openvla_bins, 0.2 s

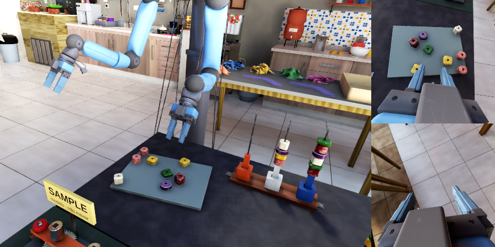R -592 -162 1055, -43 90 -5, -74 -33 58, 94. L -39 53 880, -33 92 -20, -89 -24 38, 42. Base. Camera 536, 6 -90 -43

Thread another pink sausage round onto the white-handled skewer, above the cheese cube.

128 128 128 128 128 128 255 92 131 136 128 128 128 113 128 128 128
